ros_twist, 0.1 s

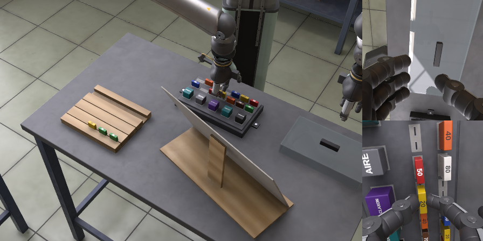R 420 -92 928, -9 3 -100, -88 47 9, 2, tips 0 -11 144, 23 79 145, 0 9 146, -23 78 145. L 587 278 1055, -6 3 -100, 89 -45 -7, 29, tips 0 24 145, 23 -23 147, 0 -23 147, -23 -23 147. Base. Camera 1553 -99 2075, -65 -8 -76, -11 99 -1

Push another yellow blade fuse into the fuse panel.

right_twist: {linear: {x: 0.000, y: -0.002, z: -0.020}, angular: {x: 0.00, y: 0.00, z: 0.00}}
right_gripper: {position: 0.000}
right_thumb: {thumb_x: 0.000, thumb_y: 0.000, thumb_z: 0.000}
right_index: {index_x: 0.000, index_y: 0.000, index_z: 0.000}
right_middle: {middle_x: 0.000, middle_y: 0.000, middle_z: 0.000}
right_ring: {ring_x: 0.000, ring_y: 0.000, ring_z: 0.000}
left_twist: {linear: {x: 0.000, y: 0.000, z: 0.000}, angular: {x: 0.00, y: 0.00, z: 0.00}}
left_gripper: {position: 0.030}
left_thumb: {thumb_x: 0.000, thumb_y: 0.000, thumb_z: 0.000}
left_index: {index_x: 0.000, index_y: 0.000, index_z: 0.000}
left_middle: {middle_x: 0.000, middle_y: 0.000, middle_z: 0.000}
left_ring: {ring_x: 0.000, ring_y: 0.000, ring_z: 0.000}
cmd_vel: {linear: {x: 0.000, y: 0.000}, angular: {z: 0.00}}
